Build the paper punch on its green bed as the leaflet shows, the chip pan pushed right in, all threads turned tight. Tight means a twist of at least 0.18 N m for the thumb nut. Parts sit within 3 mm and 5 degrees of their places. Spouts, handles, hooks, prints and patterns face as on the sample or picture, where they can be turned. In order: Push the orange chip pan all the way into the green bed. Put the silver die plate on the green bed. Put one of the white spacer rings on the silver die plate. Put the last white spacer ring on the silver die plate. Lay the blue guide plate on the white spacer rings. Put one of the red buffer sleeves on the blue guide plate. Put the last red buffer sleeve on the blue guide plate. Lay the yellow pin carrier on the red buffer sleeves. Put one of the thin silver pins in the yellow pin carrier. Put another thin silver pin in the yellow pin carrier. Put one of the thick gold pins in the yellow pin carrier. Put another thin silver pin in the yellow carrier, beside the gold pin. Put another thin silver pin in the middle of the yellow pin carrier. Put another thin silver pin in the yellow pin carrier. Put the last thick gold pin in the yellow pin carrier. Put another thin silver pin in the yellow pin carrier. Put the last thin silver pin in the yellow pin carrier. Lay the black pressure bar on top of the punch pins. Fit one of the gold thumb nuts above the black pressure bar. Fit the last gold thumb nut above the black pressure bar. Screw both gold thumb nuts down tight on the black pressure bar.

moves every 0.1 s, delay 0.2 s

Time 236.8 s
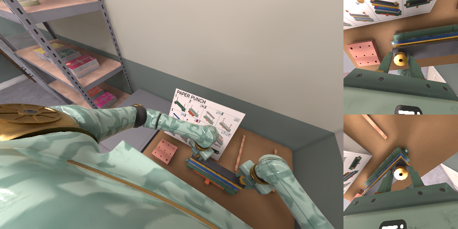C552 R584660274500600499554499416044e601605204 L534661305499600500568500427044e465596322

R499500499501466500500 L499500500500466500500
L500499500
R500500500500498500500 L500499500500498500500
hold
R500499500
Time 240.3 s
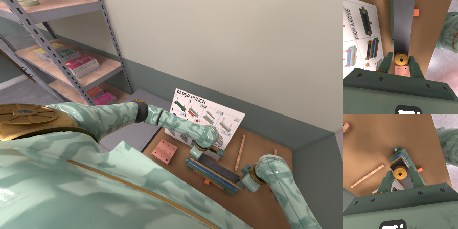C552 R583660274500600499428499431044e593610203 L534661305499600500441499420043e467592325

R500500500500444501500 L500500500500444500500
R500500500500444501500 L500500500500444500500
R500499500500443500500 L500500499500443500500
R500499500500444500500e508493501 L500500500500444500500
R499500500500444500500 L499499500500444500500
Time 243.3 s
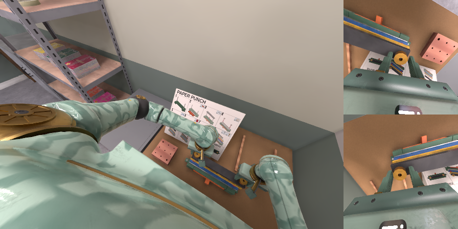C552 R583660274499600500411499545043e580616203 L535661305500600500404500530043e468589327

R500499499500444500500 L500500500500444500500
R500499499500445500500 L499500500500445500500
R500500500500445501500e515492500 L500500499500445500500
R500500500500445501500 L500499500500445500500
R500499500500445500500 L500500500500445500500
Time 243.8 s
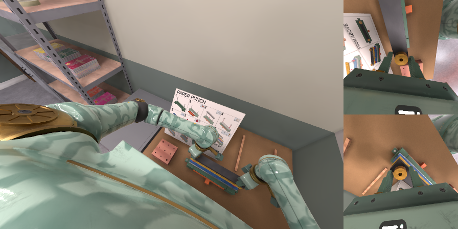C552 R584661274500600499409500457043e592611203 L535661305499600500418500443043e467592325

R500499500500444500500 L500500500500444500500
R500500500500445500500e511493501 L500500500500444500500
R500500500500445500500 L499499500500444500500
R499500500500444501500 L499499499500444500500
R500499500500444501500e510493501 L500500499500444500500
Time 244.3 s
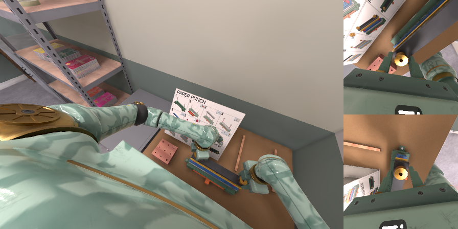C552 R584661274500600499487499401043e599606204 L535661305499600500504500400043e466594323

R500499500500445500500 L500500500500445500500
R500499500501445500500 L500500500500445500500
R500500499500448500500 L500499500500448499500
R500500500500466500500 L500500499500467499500
L499500499500487500500
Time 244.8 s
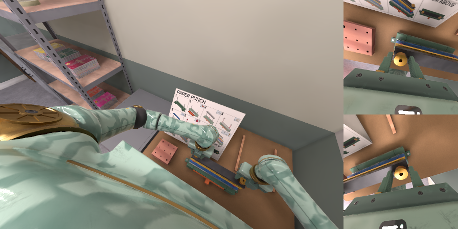C552 R583660274500600500577500436043e604603205 L535661305499600500586500450043e465597321

hold
hold
R500499499500522501483e494504498 L500500500500523500483
R500499499500545500500 L500500500500545500500
R498500500500556500500 L500499500500555500500
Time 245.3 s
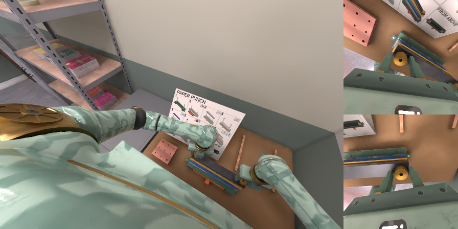C552 R584661274500600500591500459039e605601205 L534661304500600499597500475041e464598320

R498500500500556500500 L500499500500556500500
R498500500500556500500e489509498 L500499500500556500500
R498500500500556500500 L500499500500555500500
R498500500500557500500 L500499501500556500500
R498500500500556500500e487509498 L500499501500556500500
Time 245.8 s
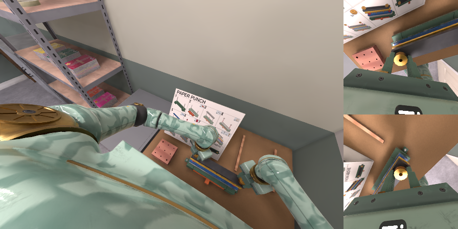C552 R584661274500600500517500401033e601605204 L534661304499600500533500405033e465595323

R498500500500556500500 L500499501500556500500
R498500500500556500500 L500499501500555500500
R498500500500556500500e484509498 L500499501500556500500
R498500500500555500500 L500499501500555500500
R498500500500556500500 L500499501500555500500
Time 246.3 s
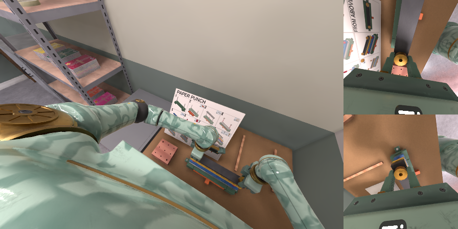C552 R584661274499600499425499434033e595609203 L534661304499600500437499422033e467592325

R498500500500556500500 L500499502500556500500
R498500500500556500500e477511500 L501499502500555500500
R498500500500557500500 L501499502501556500500
R498500501500556500500 L501499502501556500500
R498500500500548500511 L501499502501549499511
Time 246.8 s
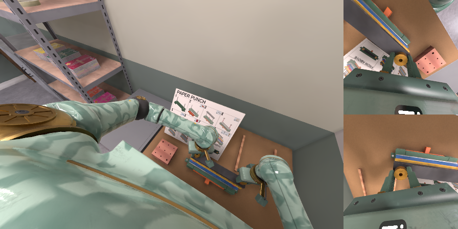C552 R584661274499600500404499528033e585614203 L534661304499600500401499511033e468589327

R498500500500511500500 L501499502500510499500
R499500500500470500500 L501500501500469500500e498505496
R501499500500448500500 L500500499500448501500
R501500499500443500500e523491499 L500500499500443500500
R500500500500443500500 L499500499500443500500
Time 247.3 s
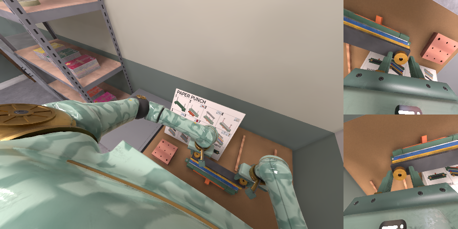C552 R583661274499600500411499545044e581616202 L535661305500600500405500530044e468589327

R499499500500444500500 L499500500500444500500
R500499500500444500500 L500500500500443500500
R501500500500444501500e515492501 L500500500500443500500
R500500500500443501500 L500499500500443500500
R499499500500444500500 L499499499500444500500
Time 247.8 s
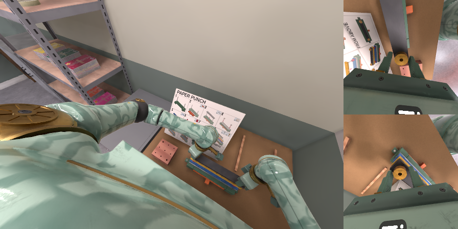C552 R583661274500600499415499447044e592610202 L535661305500600500426500433044e467592325

R500499500500444500500 L500500500500444500500
R500500499500444500500e511492501 L500500500500444500500
R501500500500443500500 L500500500500443500500
R500499500500443500500 L500499499500443500500
R500499500500444500500e509493501 L500500499500444500500
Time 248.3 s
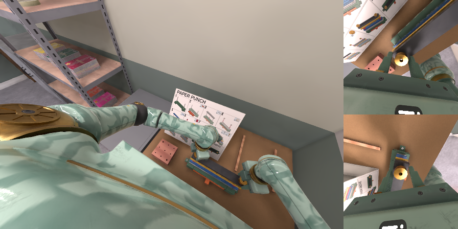C552 R583661274500600499502499400044e599606204 L535661305499600500519500402044e466594323

R500499500500444501500 L499500500500444500500
R500500500500444501500 L499500500500444500500
R500500500500451500483 L500499500500451500483
R500500500500490500500e500501499 L500500499500489500500
R499499500501531500500 L500500500500530499500
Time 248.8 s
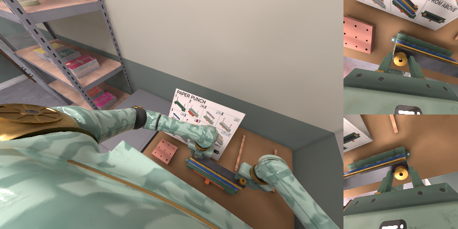C552 R584661274500600500586500449043e604602205 L535661305499600500593501464044e465597321

R499499500501552500500 L500500499500553499500
R499499500500557500495 L500500500500558500500
R498499500500557500500e488509497 L500500500500557500493
R498499500500558500500 L500500500500557500504
R498499500500557500500 L499500500500556500500
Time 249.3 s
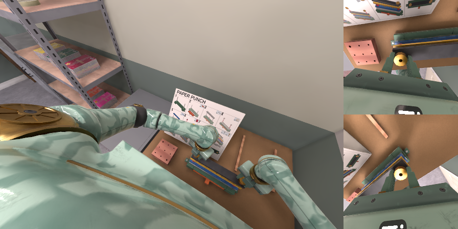C552 R584661274500600499551499414031e603603204 L534661305499600500564500423033e465596322

R498499500501557500500 L499500500500557500500
R498499500500557500500e486509497 L499500501500557500500
R498499500500557500500 L499500501500556500500
R498499500500557500500 L499500501500557500500
R498499500500557500500e484510498 L500500502501557500500
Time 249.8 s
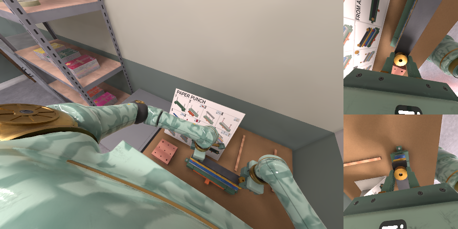C552 R584661274500600499443499418031e596608203 L534661304499600500457499410033e466593324

R498499500500556500500 L500500502501556500500
R498499500500557500500 L500500502501557500500
R498499500500557500500e478510499 L500500502501557500500
R498499500500557500500 L501500502501557500500
R498499500500557500500 L501500503501556500500
